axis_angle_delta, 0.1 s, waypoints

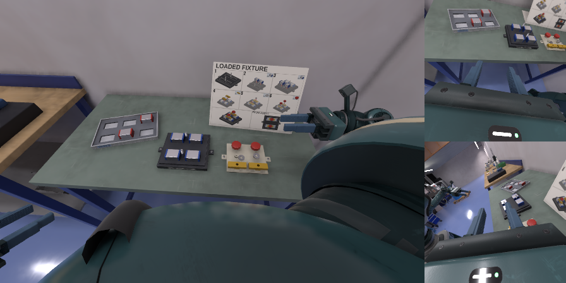R 298 -372 265, 56 82 -13, 79 -57 -23, 43. L 359 278 201, 61 -56 -56, -67 -74 0, 54. Base. Head -26 50. Camera 98 -34 569, 58 -28 -76, -44 -90 0

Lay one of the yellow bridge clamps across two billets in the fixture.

right position: 2.4 4.0 -6.8; rotation: -0.95 0.23 0.19 22.3
left position: 0.0 -0.1 -0.1
base: 0.0 0.0 0.0
head: 0.7 -0.2
